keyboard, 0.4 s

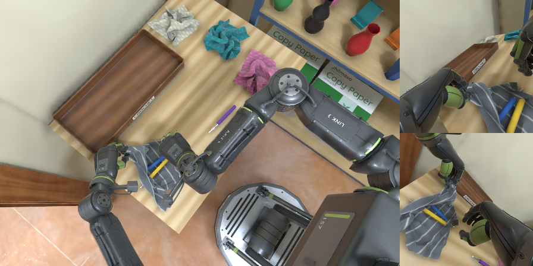R -73 834 154, 4 98 17, -74 -8 67, 20, tips 15 30 124, 21 64 125, 4 66 125, -13 66 121, -27 68 110. L -229 867 155, 23 92 31, 29 24 -93, 0, tips 16 -44 122, 21 -57 125, 4 -54 124, -12 -52 122, -27 -54 109. Base. Camera 933, 1 97 25, 100 -1 0

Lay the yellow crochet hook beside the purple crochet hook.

R> a39 f25 s32 i4 l4 x1 thumb 0 -1 0 index 0 1 0 middle 0 -1 0 L> a3 s3 i1 e1
